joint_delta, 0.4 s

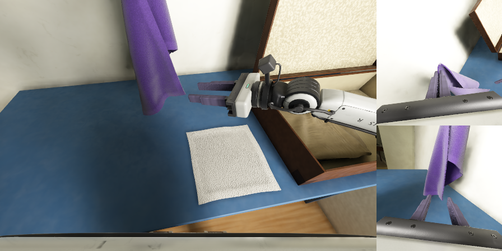R joints 73 58 -82 119 -105 18 1, 508 -29 190, 47 82 -33, 87 -48 5, 51. L joints 133 32 -83 87 -99 80 12, 582 113 556, 86 -16 -49, -43 -73 -52, 3. Torso joints 316. Base. Head 0 52. Camera 146 0 478, 62 0 -78, 0 -100 0

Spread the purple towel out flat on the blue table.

R498408506367776520196500 L500501500501499500501497 B500500500
